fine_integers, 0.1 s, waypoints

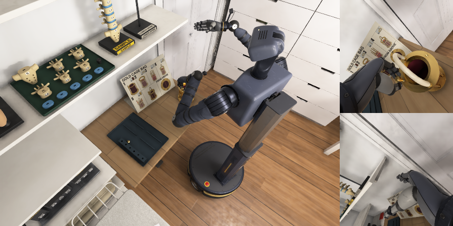R 601 -123 1340, 1 100 -4, 100 -1 -9, 96, tips 15 -12 123, 21 106 124, 4 106 125, -13 107 122, -28 104 102. L 481 99 992, 0 17 -99, -100 -3 0, 14, tips 14 -30 124, 24 -59 125, 6 -59 126, -10 -43 56, -22 -42 51. Base. Camera -257 742 2058, 47 -33 -82, -57 -82 0
60056,-12303,133976,-12843,-11679,-11349,9600,1494,-1206,12305,2111,10565,12424,395,10633,12532,-1254,10669,12162,-2814,10437,10222,48108,9944,99241,-21659,20955,1844,1422,1411,-3001,12389,2350,-5938,12501,572,-5910,12550,-983,-4340,5562,-2200,-4163,5122,0,0,0

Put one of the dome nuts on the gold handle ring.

60058,-12283,133978,-12845,-11681,-11349,9600,1492,-1200,12307,2112,10562,12425,393,10631,12533,-1256,10666,12164,-2815,10434,10224,47999,9932,98996,-21713,20892,1840,35,1465,-3778,12195,2319,-5678,12422,560,-5447,12360,-997,-4280,5576,-2145,-4115,5165,19,1,-3
